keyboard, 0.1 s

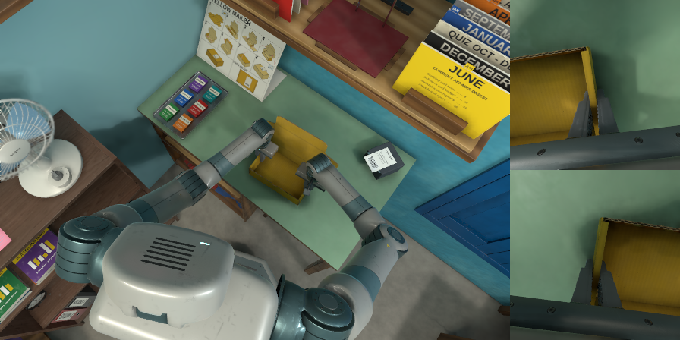R 226 1341 416, 1 100 0, -83 1 56, 9. L 28 1341 551, 0 100 0, -83 0 56, 9. Base. Camera 1369, 0 94 35, 100 0 0

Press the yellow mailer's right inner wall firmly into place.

R> x2 L> x2
